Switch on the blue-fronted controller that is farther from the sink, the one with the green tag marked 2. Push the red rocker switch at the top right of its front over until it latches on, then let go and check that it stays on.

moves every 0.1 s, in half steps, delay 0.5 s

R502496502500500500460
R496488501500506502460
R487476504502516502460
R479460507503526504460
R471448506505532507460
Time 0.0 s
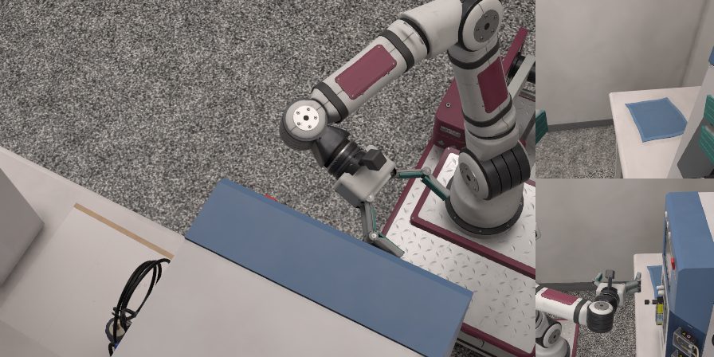C563 R530807379573530438436497423120e555795471

R467442506505536507460
R467442508505538507460
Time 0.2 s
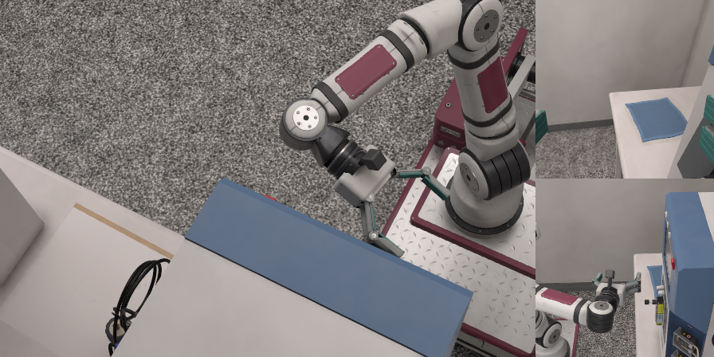C563 R530807379573530438436497423116e555795471

R466442510503538506466
R467442508503538504500
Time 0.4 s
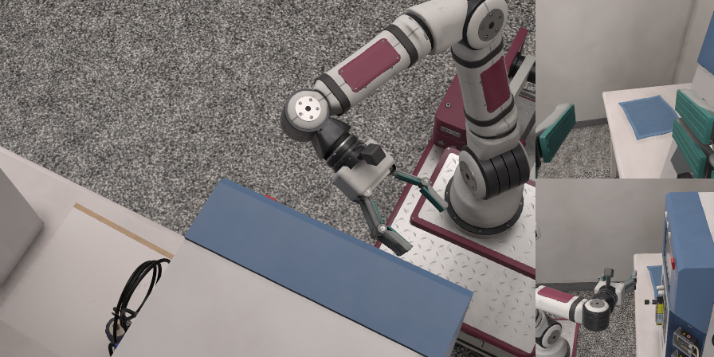C563 R528804380568531433431497428072e557795471

R464442509503538504500
R465442507505538507500
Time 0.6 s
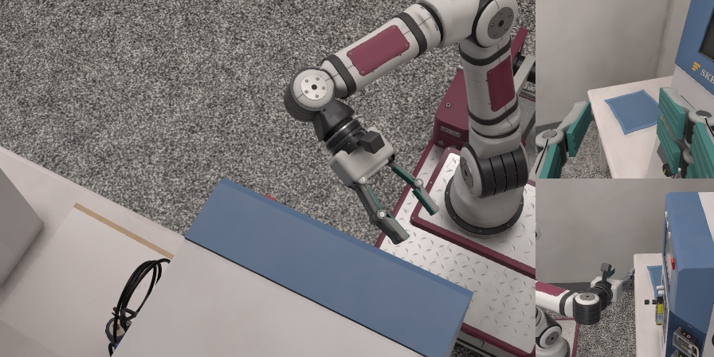C563 R525798380558535426422496437046e561794472

R467442508505538507500
R467442508505538507500
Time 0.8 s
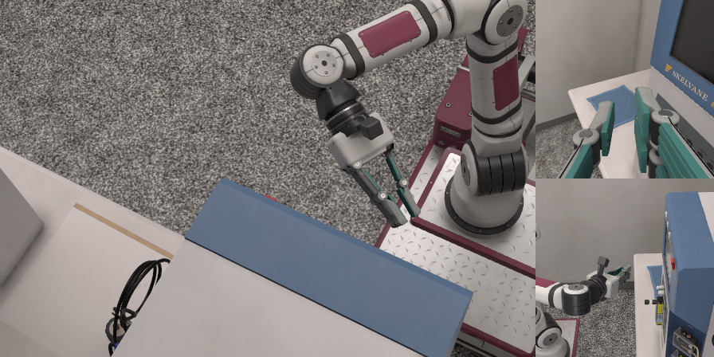C563 R521792381545538419414495449014e565794473

R464442509503538506500
R464442509503538506500
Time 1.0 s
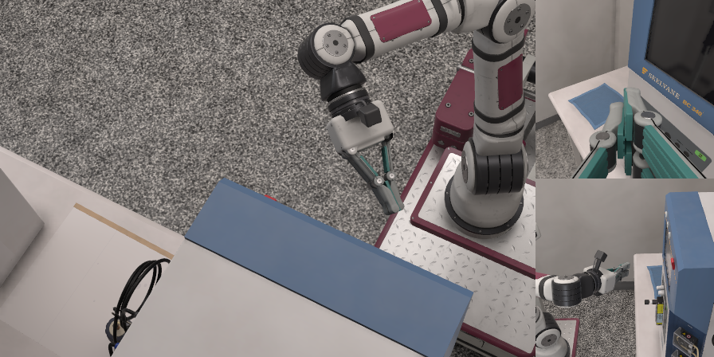C563 R517786381533540414408494462000e568793473

R464442511505538507500
R466444510505538507500
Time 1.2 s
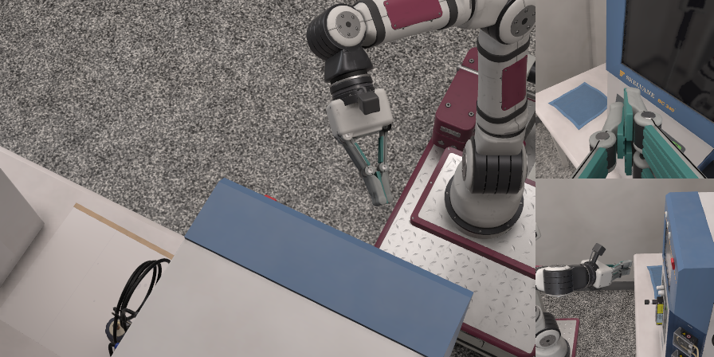C563 R513780382519542412403492475000e571793472

R466442510505538509500
R464442509503538508500
